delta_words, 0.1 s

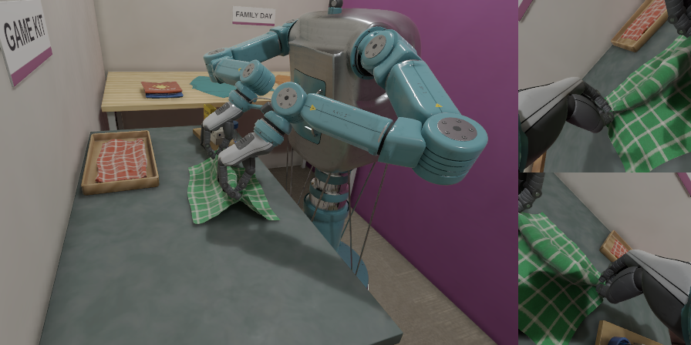R -88 361 785, 0 100 2, -95 0 -31, 0, tips 17 45 121, 21 59 124, 4 53 124. L -28 362 594, 0 100 -3, 95 1 30, 0, tips 18 -43 121, 20 -57 123, 4 -44 124. Base. Camera 425, 3 46 89, 100 -7 0

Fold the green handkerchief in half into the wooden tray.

R up 4 open 1t500508497i500492497m500495498 L up 4t499494498i500504499m500504498 B500500500
